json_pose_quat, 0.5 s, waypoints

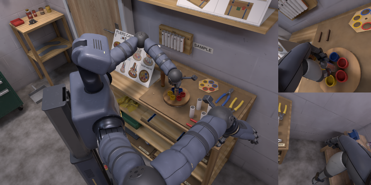R 505 -328 306, 0 0 -100, 100 0 0, 96, tips 15 -12 123, 21 106 124, 4 106 125, -13 107 122, -28 104 102. L 510 198 94, 0 1 -100, -40 -92 -1, 18, tips 15 -30 124, 24 -63 125, 6 -64 126, -10 -40 65, -21 -39 59. Base. Camera 113 -656 1004, 13 70 -70, 96 -27 -9
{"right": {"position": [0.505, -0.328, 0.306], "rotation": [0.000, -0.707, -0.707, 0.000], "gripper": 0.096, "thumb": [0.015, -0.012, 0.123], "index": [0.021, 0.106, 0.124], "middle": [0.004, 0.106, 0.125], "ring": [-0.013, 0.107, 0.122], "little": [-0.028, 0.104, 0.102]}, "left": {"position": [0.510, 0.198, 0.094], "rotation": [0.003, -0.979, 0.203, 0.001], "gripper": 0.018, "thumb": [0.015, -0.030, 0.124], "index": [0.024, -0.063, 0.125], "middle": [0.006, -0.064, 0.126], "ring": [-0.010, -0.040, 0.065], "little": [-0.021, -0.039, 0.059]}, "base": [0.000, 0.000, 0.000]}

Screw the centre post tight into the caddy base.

{"left": {"rotation": [0.002, -0.781, 0.624, 0.001], "gripper": 0.002, "thumb": [0.015, -0.040, 0.121], "index": [0.023, -0.058, 0.124], "middle": [0.006, -0.057, 0.123], "ring": [-0.010, -0.040, 0.059], "little": [-0.020, -0.039, 0.054]}}
